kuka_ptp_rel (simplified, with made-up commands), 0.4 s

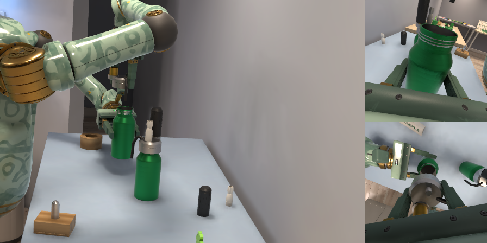R joints 116 13 -90 91 -109 114 30, 444 -6 1129, 1 0 -100, 20 -98 0, 58. L joints 95 27 -122 83 0 59 -141, 453 -18 980, -28 -94 -19, -96 28 0, 65. Torso joints 330. Base. Camera -435 -1422 1457, 60 76 -25, 80 -60 9

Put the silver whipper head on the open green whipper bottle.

R: PTP_REL {A1 -5.80, A2 3.14, A3 -2.56, A4 4.84, A5 -2.93, A6 -5.73, A7 0.35}
R: GRIP(47.6)
L: PTP_REL {A1 -6.29, A2 -5.26, A3 0.63, A4 -10.03, A5 -8.50, A6 10.30, A7 -3.97}
L: GRIP(54.8)
